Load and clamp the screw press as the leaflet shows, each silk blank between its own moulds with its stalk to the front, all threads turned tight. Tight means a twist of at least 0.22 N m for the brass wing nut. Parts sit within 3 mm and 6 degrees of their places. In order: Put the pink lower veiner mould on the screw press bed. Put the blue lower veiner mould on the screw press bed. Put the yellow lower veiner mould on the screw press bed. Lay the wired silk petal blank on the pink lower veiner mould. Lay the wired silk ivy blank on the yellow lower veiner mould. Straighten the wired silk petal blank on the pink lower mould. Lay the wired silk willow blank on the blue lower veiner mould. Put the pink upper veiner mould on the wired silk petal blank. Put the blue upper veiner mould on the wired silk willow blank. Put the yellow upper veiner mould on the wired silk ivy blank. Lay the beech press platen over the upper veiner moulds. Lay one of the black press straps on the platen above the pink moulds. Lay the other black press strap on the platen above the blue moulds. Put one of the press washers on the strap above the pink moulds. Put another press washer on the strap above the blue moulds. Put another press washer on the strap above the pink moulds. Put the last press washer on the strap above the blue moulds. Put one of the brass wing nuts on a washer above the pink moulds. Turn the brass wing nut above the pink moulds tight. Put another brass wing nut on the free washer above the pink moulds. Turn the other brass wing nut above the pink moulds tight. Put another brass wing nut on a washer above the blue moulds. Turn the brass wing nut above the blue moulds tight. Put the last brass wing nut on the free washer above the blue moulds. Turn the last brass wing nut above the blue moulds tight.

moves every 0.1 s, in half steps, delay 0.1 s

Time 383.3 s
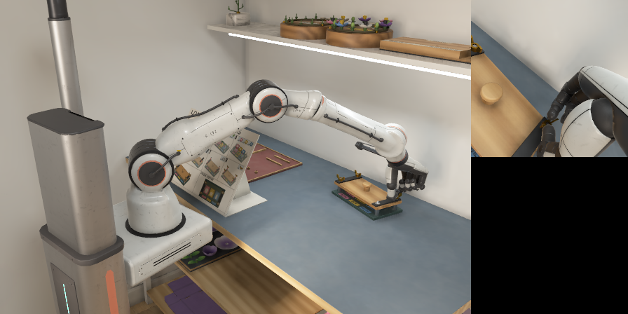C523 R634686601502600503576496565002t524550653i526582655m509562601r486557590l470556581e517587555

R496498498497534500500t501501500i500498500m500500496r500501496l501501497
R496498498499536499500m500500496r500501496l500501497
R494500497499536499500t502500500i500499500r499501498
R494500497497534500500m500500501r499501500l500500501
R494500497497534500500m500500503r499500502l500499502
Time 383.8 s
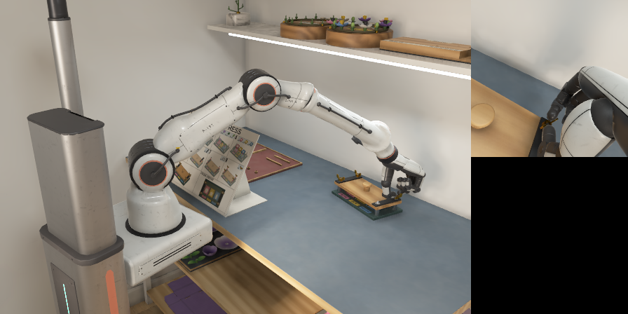C523 R634686601503600503594496535002t523549654i526583656m509562595r486558585l470557577e512580559

R494500497499534499500t502500500i500499500m499500504r500500503l501499503
R494500497500534500500m499500504r500500503l501499503
R494500497504536502500i500499500m500500503r500500503
R494500497504536502500m500500503l500499502
R494500497503536500500t503500500r500500502
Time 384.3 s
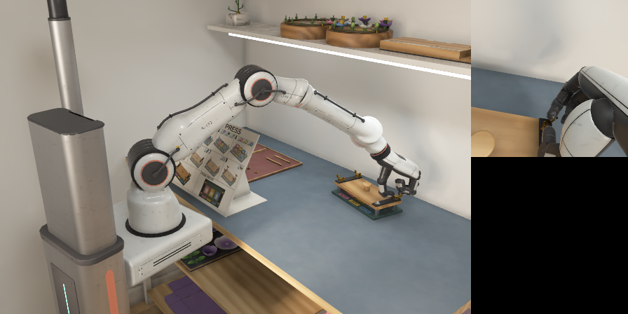C523 R633686601503600505600496503004t522548654i526584657m509562600r486558589l470556581e509578563

R494502497504536499500m500500502
R494502497504536499500t503501500i499500500l501500501
R494500497504538499500t503501500r500500501
R494500497504538499500m500500501
R494500497506538497500
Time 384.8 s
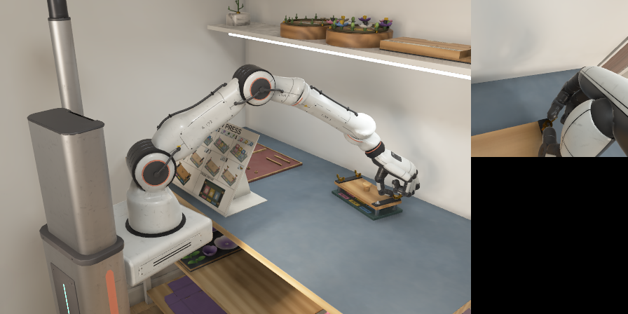C523 R633686602507599509594496467005t520547655i525585657m509562603r486558591l470556583e508579568

R494500497506538497500
R494502497506538497500
R494502497503538497500
R493502498503538497500
R493502498504536496500
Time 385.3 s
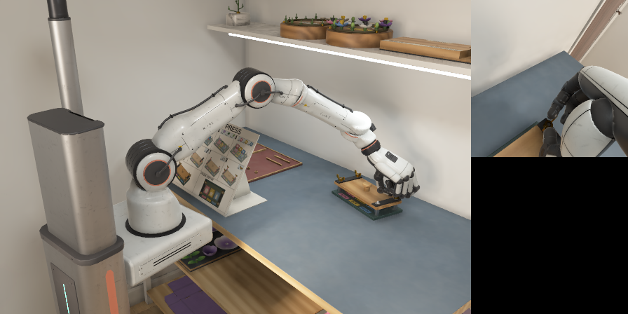C523 R633686602514598511578496437005t519547655i525585657m509562603r486558591l470556583e509583573

R493502498504534496500
R493502498503528497500
R493502498501516499500
hold
hold
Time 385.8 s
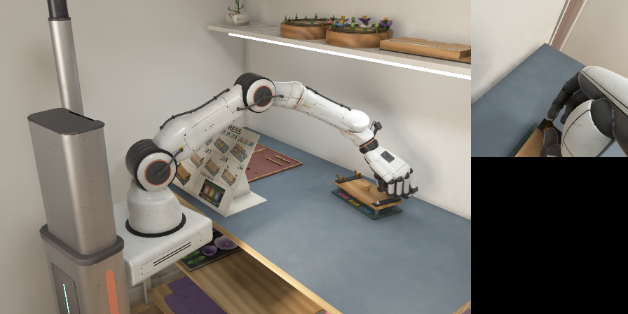C523 R633686602518598511566496425005t518547655i525586657m509562603r486558591l470556583e509586575

R496500496496482504500i500499499
R496496496494462506500t506500500i500500499m500500501r500499501l500500501
R496480496497472506500t505499500i500502500m500500502r500499502l500500502
R492464500t503498500i499503500
R470458515t501498500
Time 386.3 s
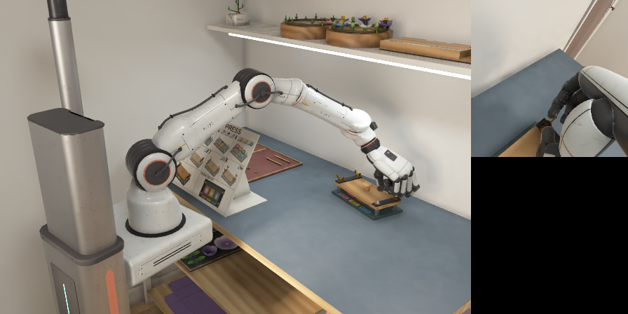C523 R632682602512599511579497438007t524546655i525587657m509562605r486557593l470555584e508581572

R444464534500504500500
R424478548497506500500
R414490555496506501500
R411496557497508503500
R410498556498508504500
